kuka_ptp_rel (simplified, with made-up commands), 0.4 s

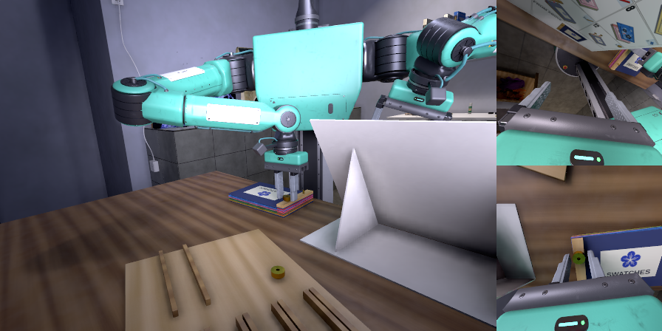R joints 79 23 -108 133 -113 81 139, 318 -45 53, 1 0 -100, -43 -90 -1, 34. L joints 100 63 -103 132 118 -81 49, 343 218 206, -40 -23 -89, -20 -92 33, 110. Torso joints 595. Base. Camera 1034 52 312, -94 -27 -23, -26 96 -7

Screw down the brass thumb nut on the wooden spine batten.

R: PTP_REL {A1 5.50, A2 -2.12, A3 -4.83, A4 0.15, A5 1.53, A6 -4.93, A7 -40.91}
L: PTP_REL {A1 0.06, A2 0.00, A3 0.05, A4 0.01, A5 0.09, A6 -0.06, A7 0.03}
